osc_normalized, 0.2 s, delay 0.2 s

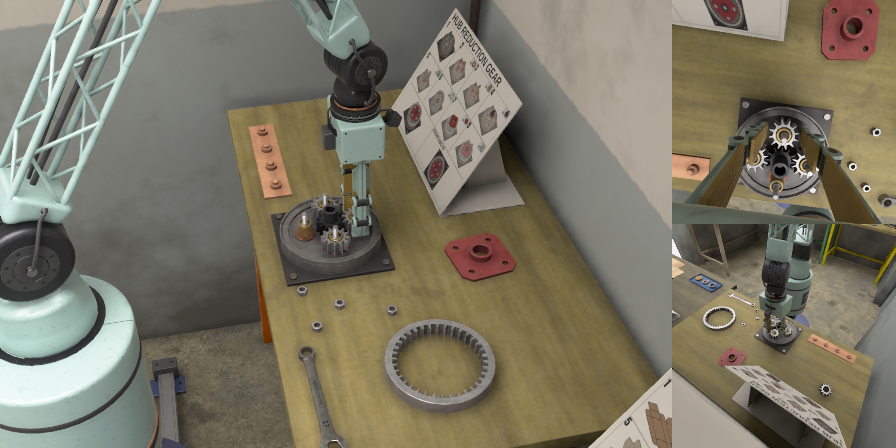R 205 -576 868, 0 0 -100, -100 -1 0, 65. Camera -1043 -289 1938, 74 -15 -65, -21 -98 -1

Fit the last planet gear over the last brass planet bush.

[0.082, -0.027, 0.194, 0.000, 0.000, 0.000, 0.26]
